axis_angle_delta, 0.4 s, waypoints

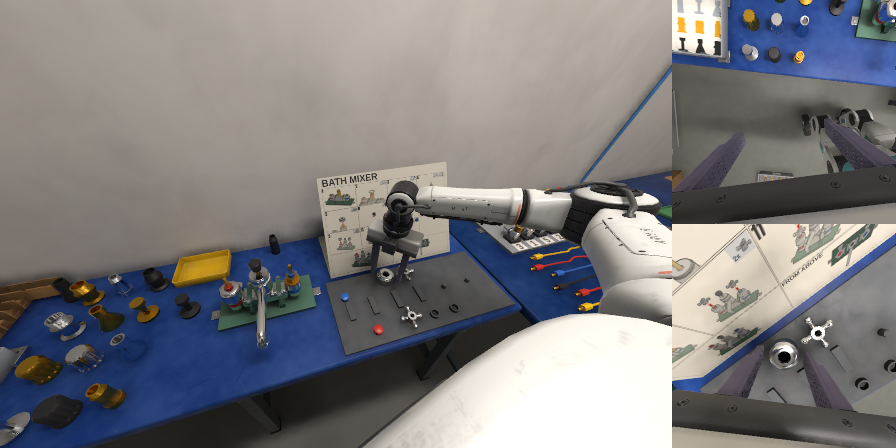R 426 -373 42, 0 0 -100, -86 -51 0, 64. L 320 360 311, 0 0 -100, 0 -100 0, 128. Base. Head -30 40. Camera 144 -42 571, 66 -38 -64, -50 -87 0

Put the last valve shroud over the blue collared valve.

right position: -0.1 0.1 -1.7; rotation: -0.23 0.51 0.83 0.1
left position: 0.0 0.0 0.0
head: 0.1 0.0
